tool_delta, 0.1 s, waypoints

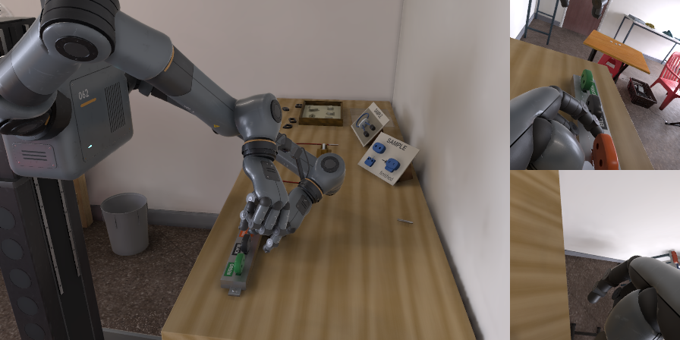R -7 439 709, -40 90 -14, 51 9 -86, 35, tips 17 11 124, 27 81 125, 6 44 75, -13 40 67. L -5 551 926, -83 53 13, 8 -12 99, 26, tips 16 -17 123, 26 -73 125, 6 -45 63, -14 -42 56. Base. Camera 592, -1 40 91, 100 2 0

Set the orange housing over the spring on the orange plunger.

R499500500501499501501t500500500i500500500m500500499r500500500 L498500501501500500485t502485498i499513497m500500500r500500500 B500500500
